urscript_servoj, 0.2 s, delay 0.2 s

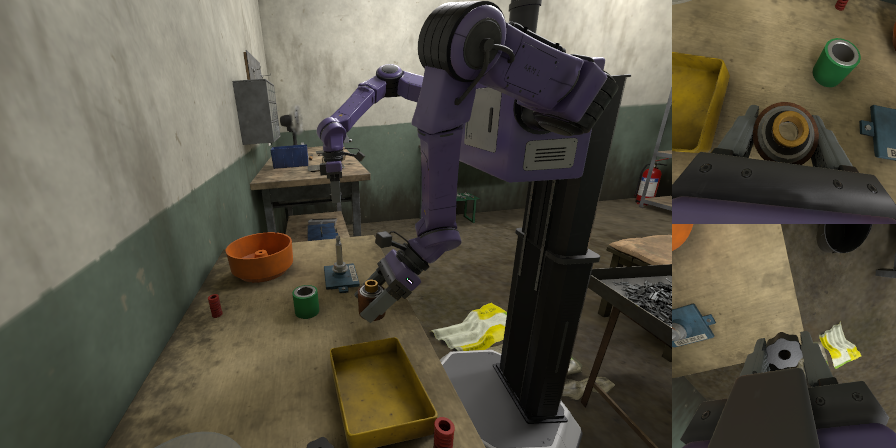R joints 116 32 47 96 92 72 -151, 521 -168 964, 0 0 -100, 1 -100 0, 42. L joints 117 24 3 127 -18 66 143, 463 294 852, 72 9 -69, 12 -99 0, 62. Torso joints 812. Camera 494 865 1246, 3 -94 -34, -100 -1 -7
servoj([2.0316, 0.5583, 0.8205, 1.6837, 1.6050, 1.2632, -2.6295]) # right
rq_move(142) # right
servoj([2.0373, 0.4217, 0.0593, 2.2083, -0.3194, 1.1594, 2.4953]) # left
rq_move(87) # left
set_torso([0.812])

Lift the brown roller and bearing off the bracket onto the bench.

servoj([2.0339, 0.5615, 0.8197, 1.6887, 1.6037, 1.2621, -2.6273]) # right
rq_move(168) # right
servoj([1.9258, 0.4207, 0.0885, 2.1336, -0.3511, 1.1930, 2.4954]) # left
rq_move(115) # left
